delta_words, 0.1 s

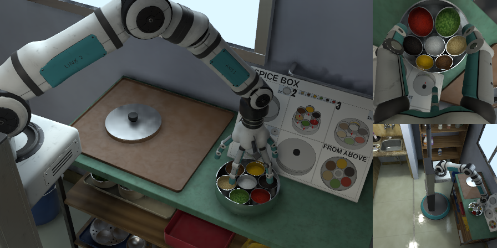R 181 996 995, 0 100 0, -61 0 79, 158, tips 0 -90 147, 84 -27 147, 52 73 147, -52 72 147, -85 -27 147. Base. Camera 1101, 0 65 76, 100 0 0

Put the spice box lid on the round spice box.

R left 20 away 16 close 10t500509500i492502500m495493500r505493500l509503500 B500500500
